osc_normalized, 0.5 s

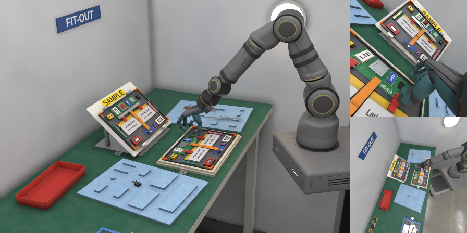R 456 -198 39, 3 6 -100, 81 -59 -1, 20, tips 14 16 91, 14 62 92, 6 37 61. Base. Camera 716 1253 764, -13 -90 -41, -99 15 -3

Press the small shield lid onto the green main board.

[-0.360, -0.596, 0.002, -0.006, -0.002, 0.126, 0.50, 0.000, 0.000, 0.000, 0.000, 0.000, 0.000, 0.000, 0.000, 0.000, 0.000, 0.000, 0.000]
